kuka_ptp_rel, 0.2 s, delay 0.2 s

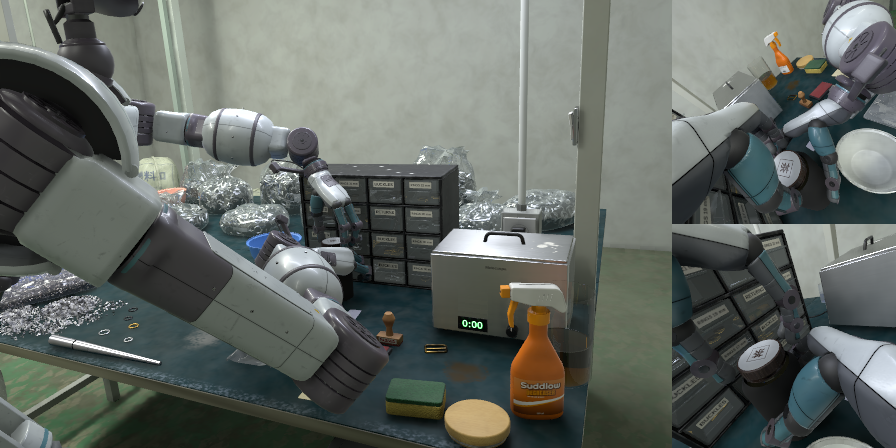R joints 73 -3 -86 92 -11 -72 136, 603 428 799, 27 74 -61, 94 -34 0, 100, tips 22 -4 153, 30 117 155, 5 117 154. L joints 105 83 -91 106 115 -53 -55, 600 432 888, -1 0 -100, -43 90 0, 70, tips 21 -12 153, 29 -103 155, 5 -102 154. Torso joints 427. Camera 210 -842 1293, 29 92 -27, 95 -32 -7

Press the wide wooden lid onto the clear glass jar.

R: PTP_REL {A1 0.00, A2 0.35, A3 0.08, A4 0.71, A5 0.06, A6 -0.34, A7 -0.17}
R: GRIP(98.1)
L: PTP_REL {A1 0.13, A2 0.11, A3 0.17, A4 0.13, A5 -0.01, A6 -0.23, A7 0.16}
L: GRIP(68.4)
